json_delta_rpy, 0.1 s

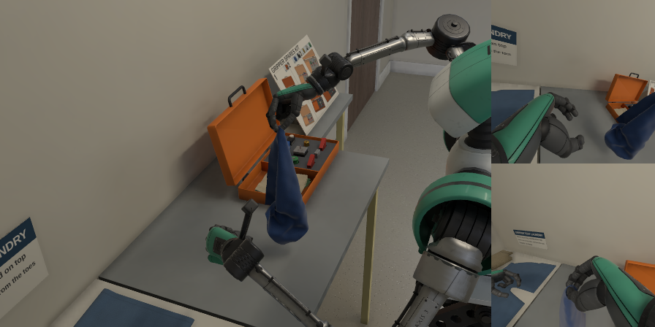R 522 -56 1179, 3 67 -74, 99 8 11, 0, tips 16 43 122, 23 55 124, 6 55 123, -10 43 56, -22 42 51. L 519 225 1037, -1 -82 -57, -100 1 0, 36, tips 15 -22 124, 24 -73 125, 6 -73 125, -10 -40 66, -22 -39 60. Base. Camera 29 1117 1838, 39 -76 -51, -91 -42 -6

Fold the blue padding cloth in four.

{"right": {"position": {"x": -0.1, "y": 1.0, "z": 0.6}, "rotation": {"roll": -1.8, "pitch": -0.8, "yaw": 2.2}}, "left": {"grip": 0.38}}
